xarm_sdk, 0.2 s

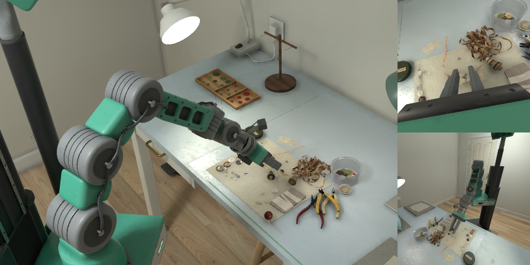R 441 511 35, 48 42 -77, 66 -75 0, 24. Camera 548 -755 1135, -20 77 -60, 98 18 -10
arm.set_servo_cartesian([440.8, 511.1, 35.5, -180.0, -39.4, 41.1])
arm.set_gripper_position(186)

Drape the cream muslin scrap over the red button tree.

arm.set_servo_cartesian([441.8, 512.0, 26.1, -179.9, -39.5, 41.1])
arm.set_gripper_position(1)
